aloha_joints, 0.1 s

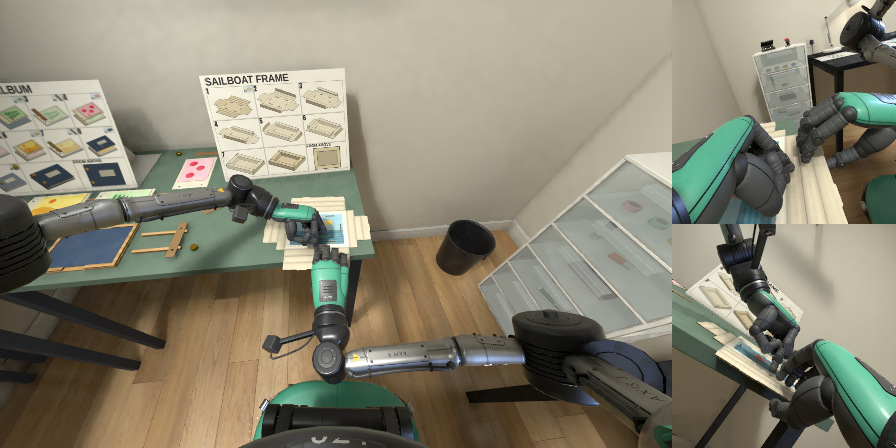R joints 46 23 -99 109 -51 -90 99, 425 38 6, 73 5 -68, 68 3 73, 24, tips 15 27 124, 21 67 125, 4 67 125, -12 67 122, -28 69 109. L joints 84 42 -104 79 -26 51 111, 471 55 17, -38 -38 -84, -28 91 -29, 0, tips 21 -44 80, 18 -44 123, 6 -44 74, -10 -40 66, -23 -39 59. Torso joints 208. Base. Head 1 41. Camera 156 1 490, 63 1 -77, 1 -100 0
[1.466, 0.729, -1.811, 1.373, -0.461, 0.898, 1.939, 0.00, 0.021, -0.044, 0.080, 0.018, -0.044, 0.123, 0.006, -0.044, 0.074, -0.010, -0.040, 0.066, -0.023, -0.039, 0.059, 0.803, 0.407, -1.726, 1.899, -0.896, -1.575, 1.728, 0.25, 0.015, 0.027, 0.124, 0.021, 0.067, 0.125, 0.004, 0.067, 0.125, -0.012, 0.067, 0.122, -0.028, 0.069, 0.109, 0.208, 0.000, 0.000, 0.000, 0.013, 0.716]

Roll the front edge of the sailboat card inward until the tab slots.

[1.449, 0.718, -1.808, 1.353, -0.458, 0.901, 1.923, 0.00, 0.021, -0.045, 0.080, 0.017, -0.045, 0.123, 0.006, -0.044, 0.075, -0.010, -0.040, 0.066, -0.023, -0.039, 0.059, 0.806, 0.407, -1.725, 1.890, -0.903, -1.568, 1.734, 0.14, 0.015, 0.033, 0.124, 0.021, 0.062, 0.125, 0.004, 0.062, 0.125, -0.012, 0.062, 0.122, -0.028, 0.063, 0.109, 0.208, 0.000, 0.000, 0.000, 0.015, 0.716]
